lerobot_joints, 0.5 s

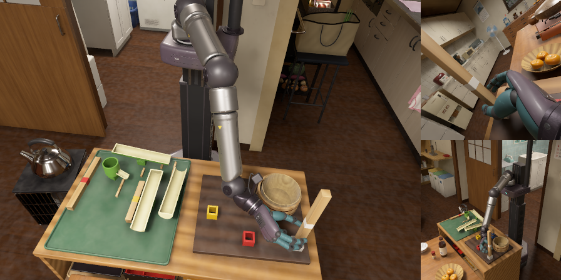R joints -28 99 -1 46 -38 -51 103, 642 465 108, -8 97 -25, 100 8 1, 39, tips 15 20 124, 24 74 126, 6 74 125, -10 41 64, -21 39 58. Torso joints 875. Base. Camera 1071 245 853, -71 -10 -70, -18 98 4
{"j1.pos": -28.0, "j2.pos": 99.4, "j3.pos": -1.3, "j4.pos": 46.1, "j5.pos": -37.6, "j6.pos": -50.5, "j7.pos": 102.6, "grip.pos": 41, "thumb_x.pos": 14.7, "thumb_y.pos": 19.6, "thumb_z.pos": 124.2, "index_x.pos": 23.7, "index_y.pos": 73.8, "index_z.pos": 125.6, "middle_x.pos": 5.8, "middle_y.pos": 73.5, "middle_z.pos": 125.3, "ring_x.pos": -9.7, "ring_y.pos": 40.8, "ring_z.pos": 63.9, "little_x.pos": -21.2, "little_y.pos": 38.9, "little_z.pos": 57.9, "t1.pos": 874.5, "forward.pos": 0.0, "left.pos": 0.0, "turn_left.pos": 0.0}

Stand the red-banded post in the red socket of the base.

{"j1.pos": -22.5, "j2.pos": 92.0, "j3.pos": -5.8, "j4.pos": 58.4, "j5.pos": -44.9, "j6.pos": -57.7, "j7.pos": 104.2, "grip.pos": 40, "thumb_x.pos": 14.6, "thumb_y.pos": 20.5, "thumb_z.pos": 124.2, "index_x.pos": 23.7, "index_y.pos": 73.7, "index_z.pos": 125.6, "middle_x.pos": 5.9, "middle_y.pos": 73.6, "middle_z.pos": 125.3, "ring_x.pos": -9.7, "ring_y.pos": 40.5, "ring_z.pos": 65.6, "little_x.pos": -20.7, "little_y.pos": 38.6, "little_z.pos": 59.6, "t1.pos": 874.5, "forward.pos": 0.0, "left.pos": 0.0, "turn_left.pos": 0.0}
